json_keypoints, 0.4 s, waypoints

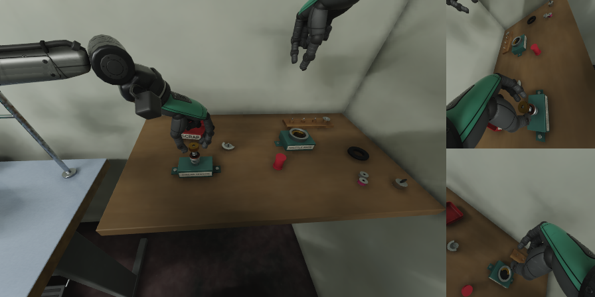R 565 -247 1119, 0 0 -100, 100 0 0, 15, tips 15 25 124, 15 68 125, 6 44 74, -10 40 66, -22 39 60. L 489 2 957, 2 1 -100, -39 92 1, 32, tips 15 -23 125, 24 -70 126, 7 -70 125, -10 -40 66, -21 -39 59. Base. Camera 178 -14 1230, 72 -13 -68, -15 -99 3
{"right": {"points": [565.3, -247.3, 1238.7, 547.6, -247.2, 1118.7, 583.0, -247.2, 1118.7], "thumb": [15.0, 25.2, 124.5], "index": [15.3, 67.8, 125.3], "middle": [6.2, 43.5, 74.3], "ring": [-10.0, 40.1, 66.1], "little": [-21.7, 39.3, 59.6]}, "left": {"points": [487.2, 0.2, 1077.5, 478.9, 25.8, 957.7, 499.4, -21.8, 957.3], "thumb": [14.8, -23.3, 124.5], "index": [24.3, -70.0, 125.8], "middle": [6.6, -70.1, 125.2], "ring": [-9.8, -40.3, 65.9], "little": [-21.1, -39.4, 59.2]}, "base": [0.0, 0.0, 0.000]}

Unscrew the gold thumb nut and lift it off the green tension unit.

{"right": {"points": [565.6, -247.1, 1238.5, 547.7, -247.0, 1118.5, 583.4, -247.1, 1118.5], "thumb": [15.2, 24.8, 124.4], "index": [15.1, 67.9, 125.3], "middle": [6.2, 43.6, 75.0], "ring": [-9.3, 40.2, 66.2], "little": [-20.7, 39.4, 59.2]}, "left": {"points": [489.0, 2.4, 1074.8, 501.8, 27.0, 955.2, 478.3, -19.3, 954.4], "thumb": [14.7, -23.4, 124.5], "index": [24.3, -70.8, 125.9], "middle": [6.6, -70.1, 125.3], "ring": [-9.8, -40.1, 65.5], "little": [-21.3, -38.6, 60.0]}, "base": [-0.1, 0.1, 0.000]}
